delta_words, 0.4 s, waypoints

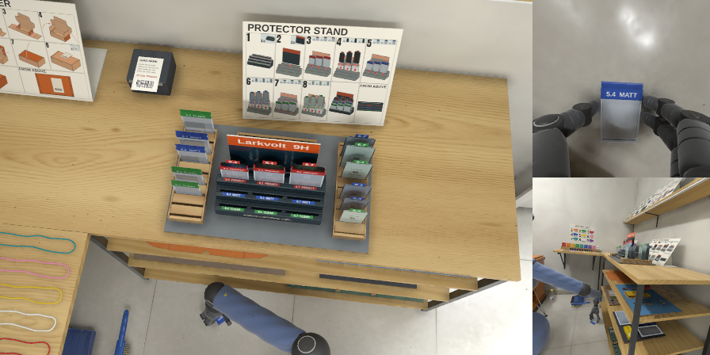R -196 2176 233, -2 100 -1, -84 -2 -55, 70, tips 0 -47 177, 15 45 178, -15 45 178. Base. Camera 2200, 0 93 36, 100 0 0

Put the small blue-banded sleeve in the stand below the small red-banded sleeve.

R down 3 open 1t500500499i500500500m500500500 B500500500
